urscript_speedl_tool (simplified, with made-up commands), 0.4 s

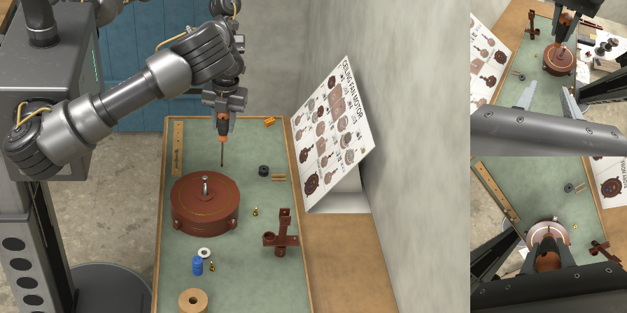R 5 1026 1208, -1 100 0, 97 1 -23, 33. L 8 1004 1394, 3 71 -71, -100 0 -5, 46. Base. Camera 1294, 2 69 73, 100 -4 0

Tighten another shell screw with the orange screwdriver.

right: speedl(in_tool([0.011, 0.054, 0.053, 0.01, -0.01, -0.73]), a=5)
right: rq_move(254)
left: speedl(in_tool([0.000, 0.000, 0.000, 0.00, 0.00, 0.00]), a=5)
left: rq_move(148)
set_base([0.000, 0.000, 0.000])
